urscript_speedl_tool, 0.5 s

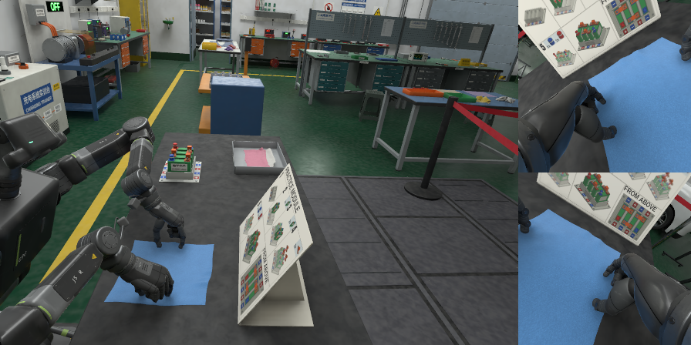R -226 695 660, -3 98 17, 100 2 4, 33, tips 15 13 124, 15 80 125, 6 44 74, -10 40 66, -21 39 60. L -234 696 863, -1 99 -17, -100 -2 -5, 33, tips 15 -14 124, 15 -80 125, 6 -43 74, -10 -40 66, -21 -39 60. Base. Camera 1513, 3 44 90, 100 -8 0

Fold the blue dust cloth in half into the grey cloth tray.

speedl(in_tool([-0.001, 0.000, 0.008, 0.00, 0.00, 0.00]), a=5) # right
rq_move(166) # right
set_thumb([0.000, 0.000, 0.000]) # right
set_index([0.000, 0.000, 0.000]) # right
set_middle([0.000, 0.000, 0.000]) # right
set_ring([0.000, 0.000, 0.000]) # right
set_little([0.000, 0.000, 0.000]) # right
speedl(in_tool([0.000, -0.001, 0.007, 0.00, 0.00, 0.00]), a=5) # left
rq_move(167) # left
set_thumb([0.000, 0.000, 0.000]) # left
set_index([-0.002, 0.000, 0.000]) # left
set_middle([0.000, 0.000, 0.000]) # left
set_ring([0.000, 0.000, 0.000]) # left
set_little([0.000, 0.000, 0.000]) # left
set_base([0.000, 0.000, 0.000])
